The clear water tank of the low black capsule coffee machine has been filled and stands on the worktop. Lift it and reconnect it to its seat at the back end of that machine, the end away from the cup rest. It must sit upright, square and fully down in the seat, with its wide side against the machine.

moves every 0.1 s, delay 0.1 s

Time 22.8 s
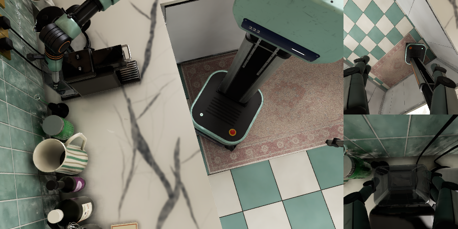C576 R387737350458590490475499597094t500445646i512556647m488556647e468684412 L624676264500600500414500551126t500575645i512426647m488426647e697603294

R501496500
hold
hold
hold
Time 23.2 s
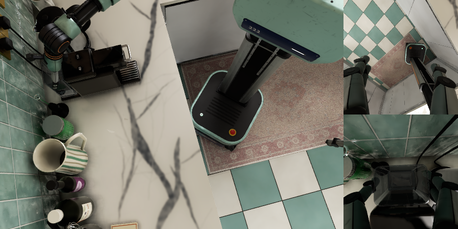C576 R387737349458590490475499597094t500445646i512556647m488556647e468684412 L624676264500600500414500551126t500575645i512426647m488426647e697602294

R503499501
R504500501
R503501501
R502501500
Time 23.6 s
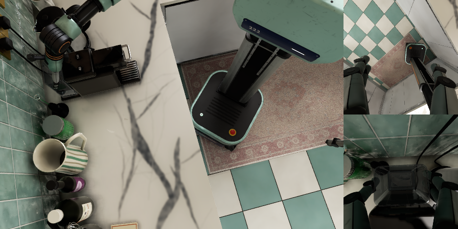C576 R387738350458590490475499597094t500445646i512556647m488556647e469684412 L624676264500600500414500551126t500575645i512426647m488426647e697602294

R502501500
R503501500
R503499501500501500500
R503499501
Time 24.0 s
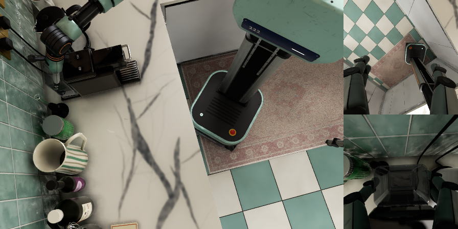C576 R387739349457590490476499597094t500445646i512556647m488556647e469685411 L624676264500600500414500551126t500575645i512426647m488426647e697602294

hold
hold
R502500501t500514501i500489501m500489501
Rt500500501i500500501m500500501
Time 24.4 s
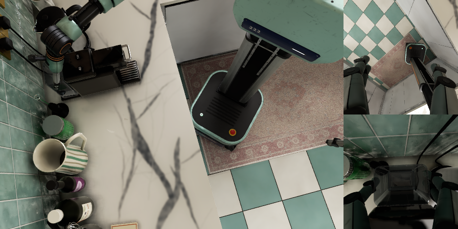C576 R387739349457590490476499597094t500445646i512556647m488556647e469685411 L624676264500600500414500551126t500575645i512426647m488426647e697602294

R502500501t500499500i500501500m500501500
Rt500498500i500502500m500502500
Rt500497500i500503500m500503500
Rt500491500i500508500m500508500
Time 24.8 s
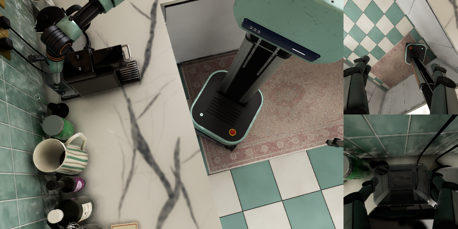C576 R387739350458590491476499597101t500441646i512559647m488559647e469685411 L624676264500600500414500551126t500575645i512426647m488426647e697602294

hold
Ri500503499m500503499
Rt500498499i500500499m500500499
Rm500500499
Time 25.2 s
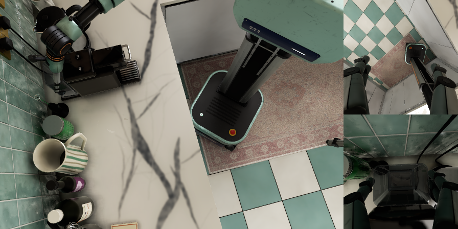C576 R387739350458590491476499597114t500434646i512565647m488565647e469685411 L624676264500600500414500551126t500575645i512426647m488426647e696602294

R502494500i500501500
R503486501m500501500
R505474502
R506462502
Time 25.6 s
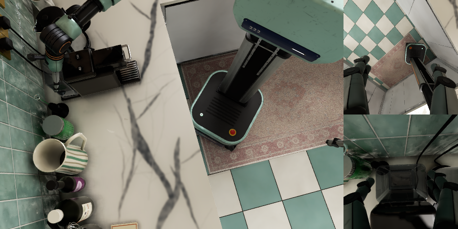C576 R388734350457590491476499597115t500433645i512566647m488566647e468682413 L624676264500600500414500551126t500575645i512426647m488426647e696602294

R507453502
R508451503
R508457502
R507465502
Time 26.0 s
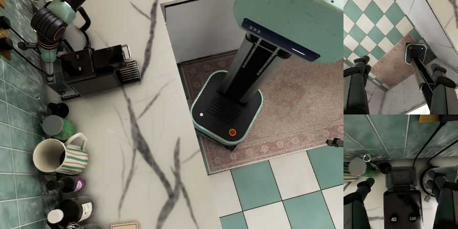C576 R391715350457590491476499597115t500433645i512566647m488566647e464667419 L624676264500600500414500551126t500575645i512426647m488426647e696602294

R505476501
R503487501
R501495501
hold
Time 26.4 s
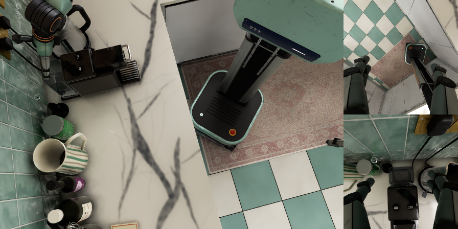C576 R391708350457590491476499597115t500433645i512566647m488566647e463662421 L624676264500600500414500551126t500575645i512426647m488426647e696602294

hold
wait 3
R502499502
R502500502
hold
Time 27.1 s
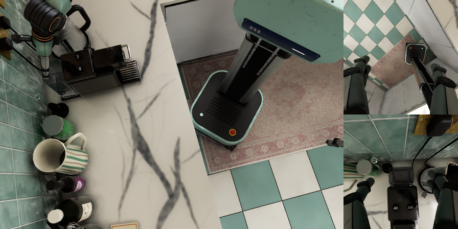C576 R391708351458590491476499597115t500433645i512566647m488566647e463661421 L624676264500600500414500551126t500575645i512426647m488426647e696602294

hold
hold
hold
hold
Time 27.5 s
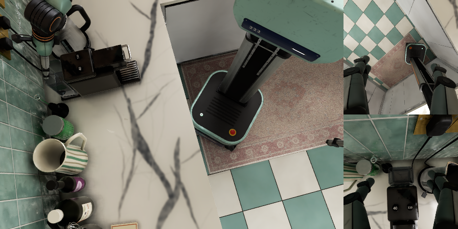C576 R391709351458590491476499597115t500433645i512566647m488566647e463661421 L624676264500600500414500551126t500575645i512426647m488426647e696602294

hold
hold
hold
hold
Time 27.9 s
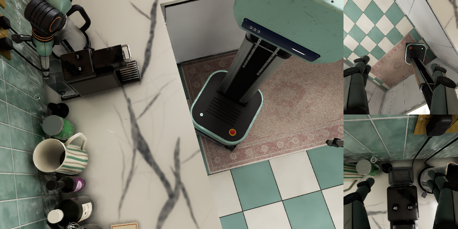C576 R391709351458590491476499597115t500433645i512566647m488566647e463661421 L624676264500600500414500551126t500575645i512426647m488426647e696602294

done
